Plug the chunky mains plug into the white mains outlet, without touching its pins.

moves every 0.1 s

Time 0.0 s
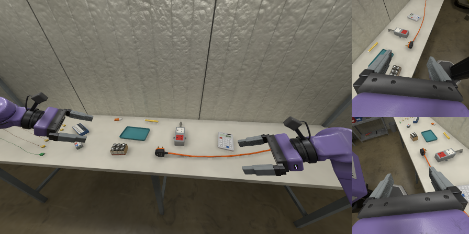C535 R553582312419553525527496596094e622613244 L413576340578554530523520405094e376542239

hold
B504500506
B513500520
L499500501 B526501539
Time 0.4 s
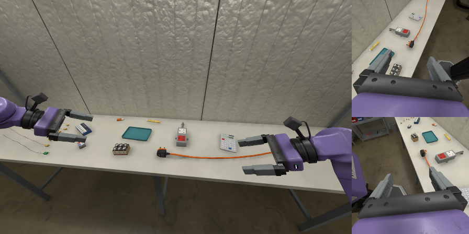C535 R553582312419552526527495596094e622613243 L413575340578554531523521405094e376542241

R497501504 L497502503 B536502555
B541502563
B540502561
B534502551
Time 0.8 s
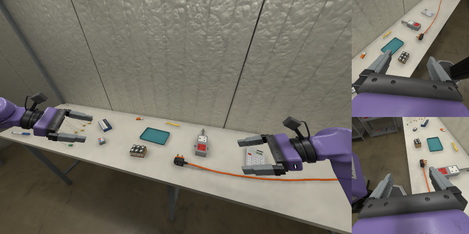C535 R553582312419553525527496596094e623613239 L413576339578554530523520405094e377542239

B524501536
hold
R503499497 L503498498
hold
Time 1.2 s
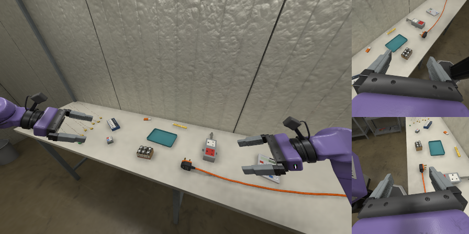C535 R553582312419553525527496596094e622613245 L413576340578554530523520405094e376542239

hold
hold
hold
hold
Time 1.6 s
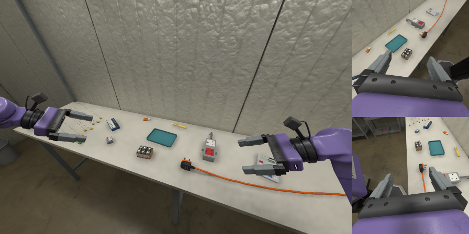C535 R553582312419553525527496596094e622613244 L413576340578554530523520405094e377542239

hold
hold
hold
hold
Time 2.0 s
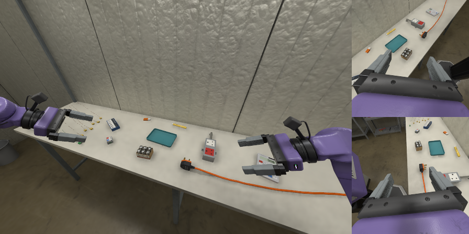C535 R553582312419553525527496596094e622613244 L413576340578554530523520405094e376542239

R497501512500504500484e504493500
R495503524501508501500e506486501
R491506539501513501500
R488508550502516502500
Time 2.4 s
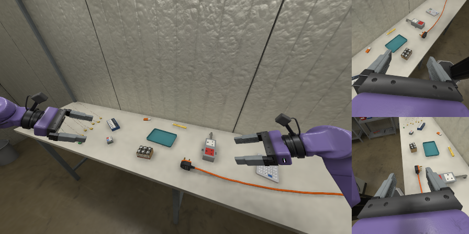C535 R551583320421552533536495593078e624609245 L413576340578554530523520405094e376542240

R483511558502519502500
R479514562502521502500
R475518561502521501500e511464524
R471521558503521501500e511453527
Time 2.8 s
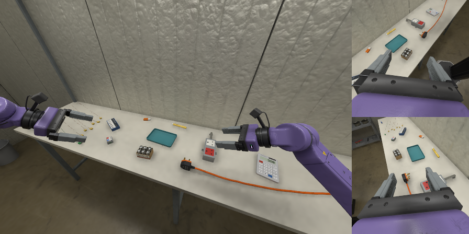C535 R544588341430550551557495582078e627601252 L413576340578554530523520405094e376542239

R467524553503521502500
R463527548503521502500
R461528539503519502500
R461529532503518502500
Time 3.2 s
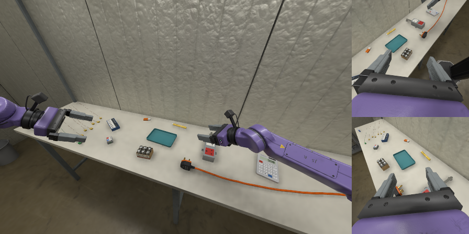C535 R531597357444548567574494566078e628579265 L413576340578554530523520405094e376542239

R459531523502517502500
R455535517502518502500
R452537508503519502500
R451539500503521503500
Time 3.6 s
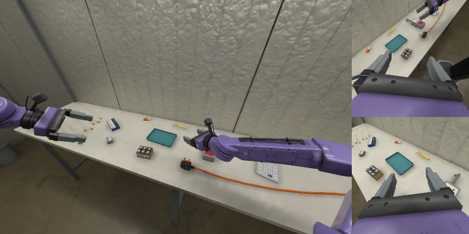C535 R517609363459546579587493549078e616559286 L413576340578554530523520405094e376542239

R454538489504522503500
R460536481503523503500
R470533473503523503500
R479529468503523503500
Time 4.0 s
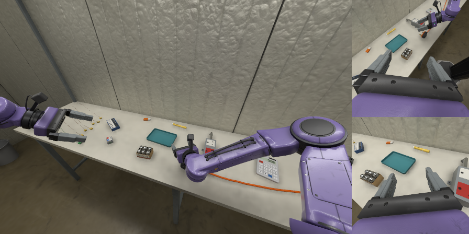C535 R505622357480542588597495524078e591556307 L413576340578554530523520405094e376542239

R488526464503523502500
R496522463503523502500
R503519462502524502500
R508516462502524502500
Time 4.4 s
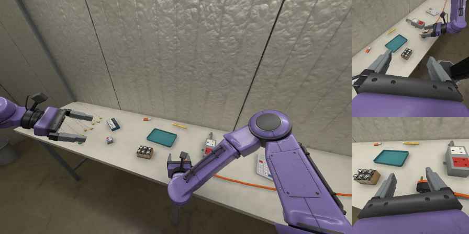C535 R503629344504539592600498497078e566555315 L413576340578554530523520405094e376542239

R511513464502522501500
R513511468501520501500
R512508474501517501500
R511506479501514501500
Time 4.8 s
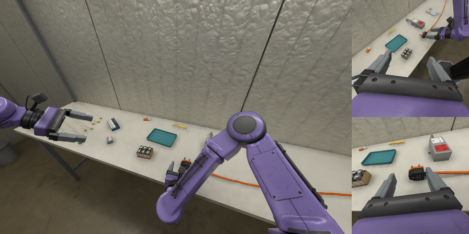C535 R507633334523538590597500475078e550556315 L413576340578554530523520405094e376542239

R508504486501509500500
R505502492
hold
hold
hold
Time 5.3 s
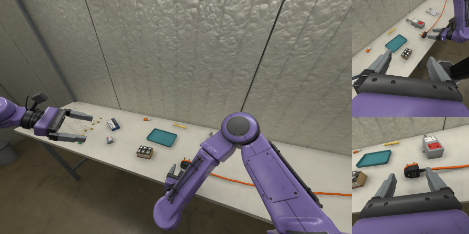C535 R508633331529537588595500469078e546557314 L413576340578554530523520405094e376542239

R501505503
R502511506
R503518510
R505521513499501500500
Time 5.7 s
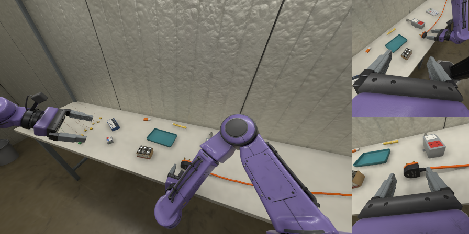C535 R509637333529537588595500469078e546559315 L413576340578554530523520405094e376542239

R506521515
R506518516
R505514515
R505511513
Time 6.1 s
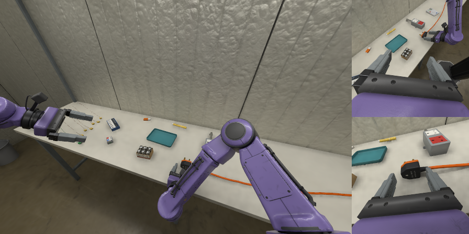C535 R511643338530538588595499468078e549564317 L413576340578554530523520405094e376542239

R504507511
R503504508
hold
hold
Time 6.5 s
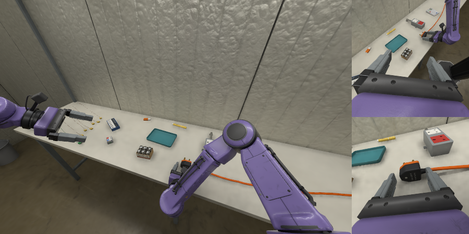C535 R512645341530538588595499468078e551566317 L413576340578554530523520405094e376542239

R500500500
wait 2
R500500500500500501460
R500500500500500501460
R500500500500500500460
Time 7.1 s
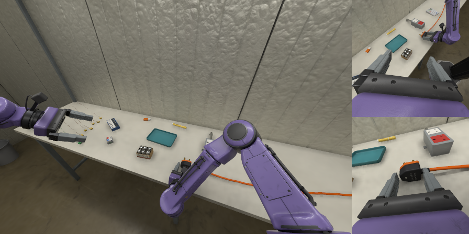C535 R512645341529538588595500468054e551566317 L413576340578554530523520405094e376542239

R500500500500500500460
R500500500500500500490
R500500500500500500490
R500496500499500500490
R500489500497500501500
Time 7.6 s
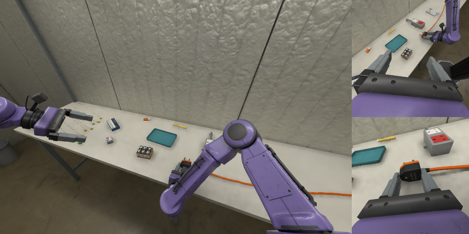C535 R512644341529539587595500468054e551566317 L413576340578554530523520405094e376542239

R501480501493500502500
R503474502489500504500
R505469504484500505500
R507467506481500507500
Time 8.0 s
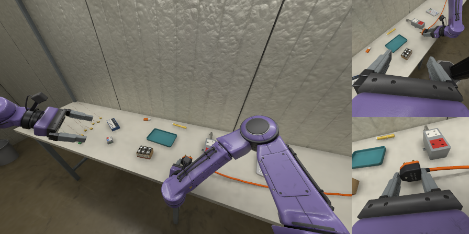C535 R513636342527552581595500468054e563562317 L413576340578554530523520405094e376542239

R510466509479500507500
R513469512478500508500
R516472515477500508500
R519476517477500508500
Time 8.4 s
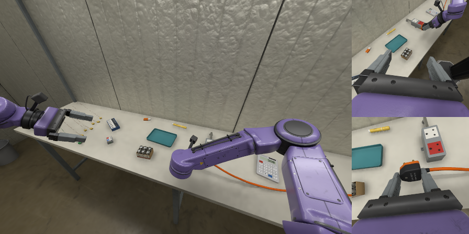C535 R517625346521574564595500468054e584561312 L413576340578554530523520405094e376542239

R522479520477499507500
R525482522477499507500
R528485524477500507500
R530489526478500508500
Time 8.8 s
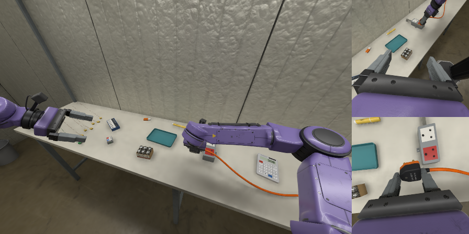C535 R525619353514590541595500469054e597563306 L413576340578554530523520405094e376542239

R532492527478500508500
R533495529478500508500
R534497530477500507500
R534500530477500507500
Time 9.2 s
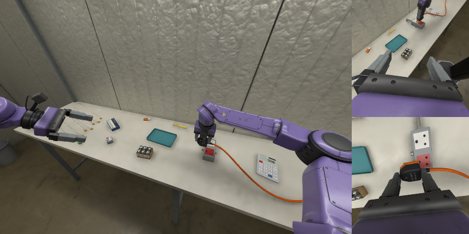C535 R537618363505599516595500469054e601565303 L413576340578554530523520405094e376542239

R533502530477500507500
R532505529477500507500
R530507527478499507500
R528509525478499507500
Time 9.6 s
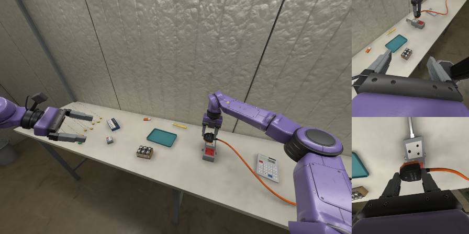C535 R547620373496599488595500469054e595565307 L413576340578554530523520405094e376542239

R524509521480499506500
R518509516482500505500
R513509512486500504500
R508509508490500503500
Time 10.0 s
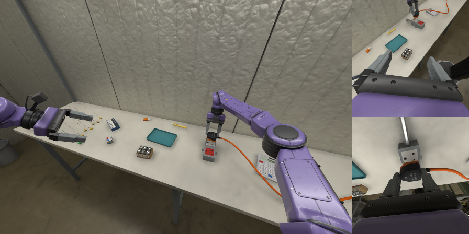C535 R553623378489594468595500469054e581568314 L413576340578554530523520405094e376542239

R505507505494500502500
hold
hold
hold
hold
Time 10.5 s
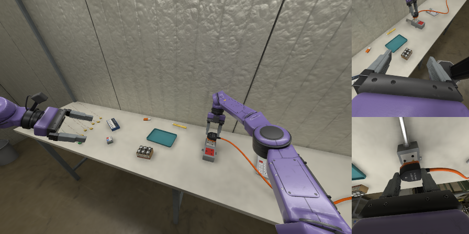C535 R554624379488593464595500468054e575570316 L413576340578554530523520405094e376542239

hold
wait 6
R501500499499499500500
hold
hold
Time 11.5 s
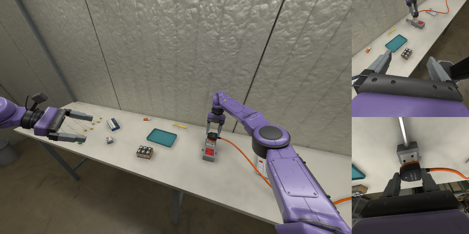C535 R554625379488592464595500469054e574570316 L413576340578554530523520405094e376542239

hold
hold
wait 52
R500501500500500500500
R499503499
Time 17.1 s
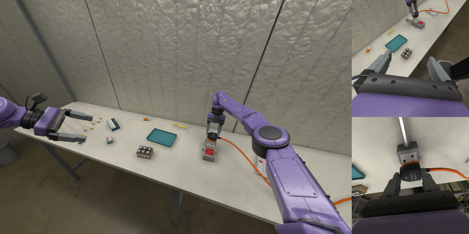C535 R554625379488592464595500469054e574570316 L413576340578554530523520405094e376542239

R499505499
R500506499
R501507500
R501507500
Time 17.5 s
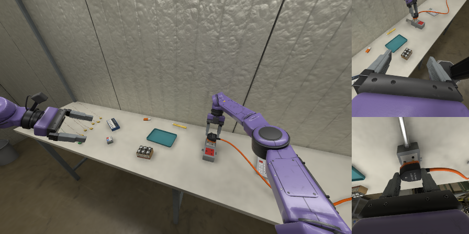C535 R554627379488592464595500469054e574571316 L413576340578554530523520405094e376542239

R500508499
R500508499
R500510500500500500500
R500510500
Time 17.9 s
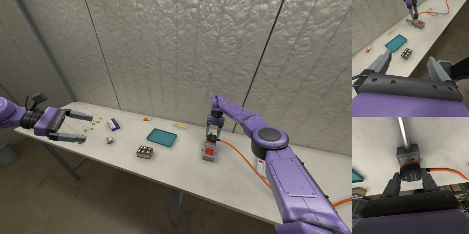C535 R554629379488592464595500469054e574573317 L413576340578554530523520405094e376542240

R500508500
hold
R500503500
hold
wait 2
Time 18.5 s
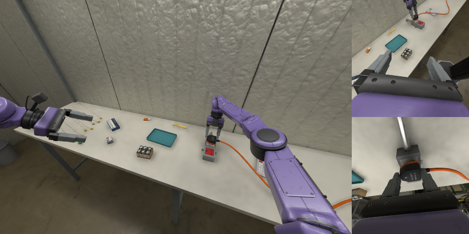C535 R554631380488592464595500468054e574574317 L413576340578554530523520405094e376542240

R500508500
R500513500
R500517500
R500520500
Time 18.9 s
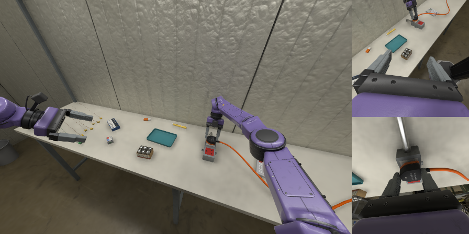C535 R554633380488593464595500468054e574574318 L413576340578554530523521405094e376542240

R500520500
R500519500
R500520500
hold
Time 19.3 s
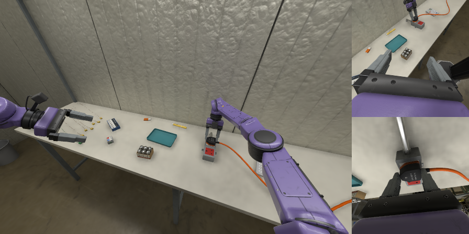C535 R554634380488593464595500468054e573576318 L413576340578554530523521405094e377542240

R500511500
R500506500
R500501500
R500497500
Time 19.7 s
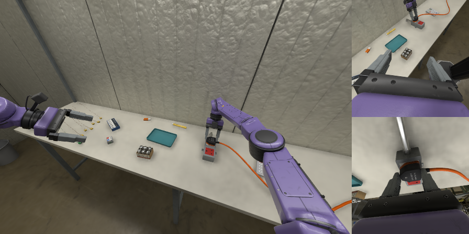C535 R554634380488593464595500468054e574575317 L413576340578554530523520405094e376542240

R500496500
hold
hold
R500498500500500500524
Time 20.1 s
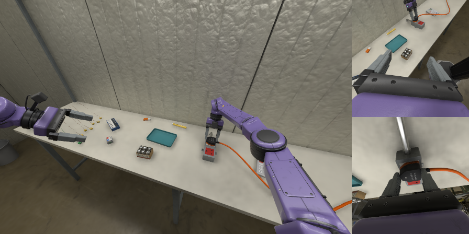C535 R554634379488592464595500468055e574575317 L413576340578554530523520405094e376542239

hold
R500494499502500500500
R500489498504500499500
R500482496508500499500
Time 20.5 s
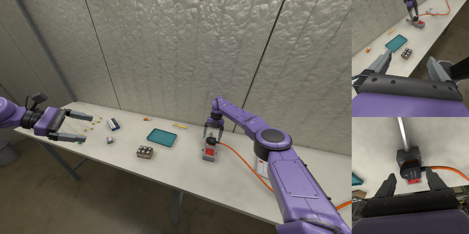C535 R554632379489594466595500468078e577573316 L413576340578554530523520405094e376542239

R500477492511500498500
R498474487516500498500
R498472483519500498500
R497474479522500498500
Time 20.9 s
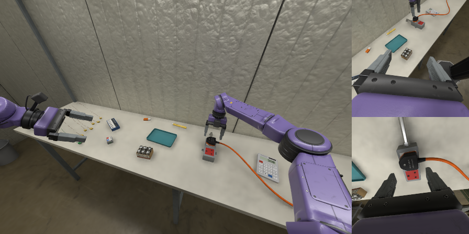C535 R554623375492598485595503469078e593568309 L413576340578554530523520405094e376542239

R497476477522500497500
R496479475522500497500
R495481475521500497500
R495484475520500498500
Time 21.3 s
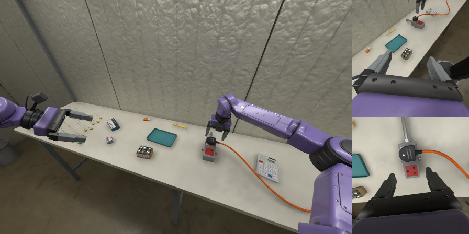C535 R552616367495599511595508470078e608566298 L413576340578554530523520405094e376542239

R495486477519500498500
R497489480516500498500
R498491484512500498500
R499495490507500499500
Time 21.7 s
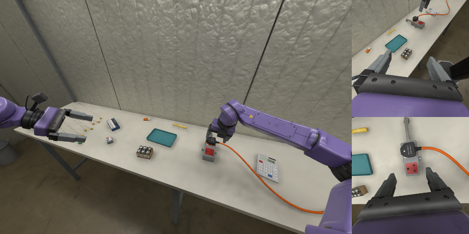C535 R551612360498595530595511472078e615567290 L413576340578554530523520405094e376542240

R499498496
hold
hold
hold
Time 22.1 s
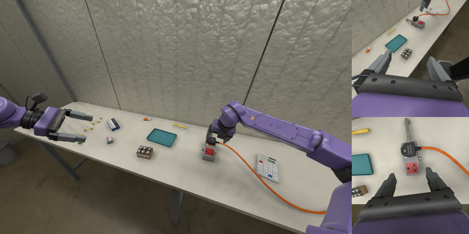C535 R551612360498595531595512472078e616567288 L413576340578554530523520405094e376542239

hold
hold
hold
hold
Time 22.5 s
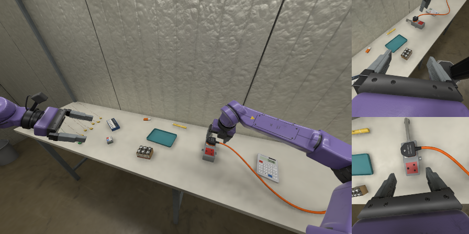C535 R551612360498595531595512472078e616567289 L413576340578554530523520405094e376542239

hold
hold
hold
hold
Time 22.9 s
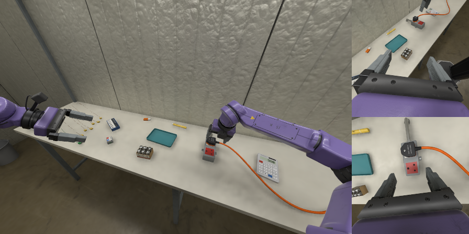C535 R551612360498595531595512472078e616567289 L413576340578554530523520405094e376542239

done
